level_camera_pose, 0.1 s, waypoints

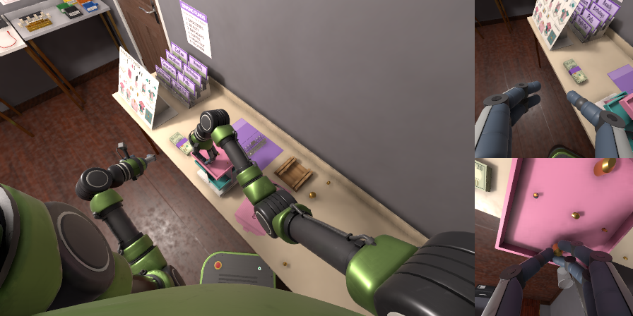R -129 744 420, 5 99 -16, 96 -9 -26, 0, tips 0 -7 144, 12 15 146, -12 5 145. L -367 679 389, -19 70 68, 96 0 27, 40, tips 0 29 146, 12 -28 147, -12 -28 147. Base. Camera 971, 0 87 50, 100 0 0
R468686355505599484596491474000t500500500i500500500m500500500 L408670347481570568596500527040t500500500i500500500m500500500 B500500500

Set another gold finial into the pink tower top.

R468687355505599484596491474000t500507496i500488495 L408670347481571568597500526040t500499500m500501500
